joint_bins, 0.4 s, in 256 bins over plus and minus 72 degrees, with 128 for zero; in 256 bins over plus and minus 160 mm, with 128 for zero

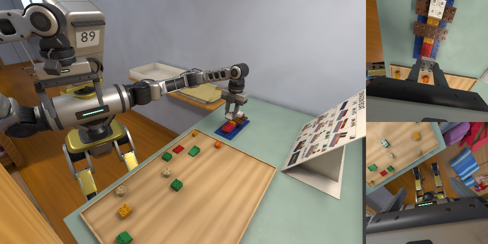R joints 158 20 -106 95 -27 98 -110, 271 -45 319, 0 0 -100, 0 -100 0, 110. L joints 92 94 -69 89 90 -113 -80, 312 559 117, 0 -1 -100, 97 25 0, 30. Torso joints 215. Base. Camera 793 -50 563, -69 47 -56, 56 83 1

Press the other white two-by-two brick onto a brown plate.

128 128 128 128 128 128 128 255 126 129 131 109 119 128 106 0 128 128 128 128
